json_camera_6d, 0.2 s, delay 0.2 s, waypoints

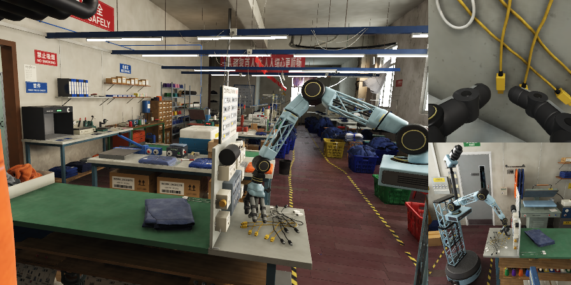R 191 383 1675, -22 97 14, 32 21 -92, 20, tips 0 -23 176, 30 123 159, 0 20 178, -30 125 157. Base. Camera 702, 3 -99 -15
{"arm": {"position": [0.191, 0.383, 1.675], "rotation": [0.921, 0.157, 0.355, 0.321, 0.207, -0.924], "gripper": 0.020, "thumb": [0.000, -0.023, 0.176], "index": [0.030, 0.123, 0.159], "middle": [0.000, 0.020, 0.178], "ring": [-0.030, 0.125, 0.157]}, "base": [0.000, 0.000, 0.000]}

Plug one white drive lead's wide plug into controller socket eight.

{"arm": {"position": [0.191, 0.386, 1.675], "rotation": [0.887, 0.197, 0.417, 0.378, 0.210, -0.902], "gripper": 0.020, "thumb": [0.000, -0.023, 0.176], "index": [0.030, 0.125, 0.156], "middle": [0.000, 0.020, 0.178], "ring": [-0.030, 0.125, 0.156]}, "base": [0.000, 0.000, 0.000]}
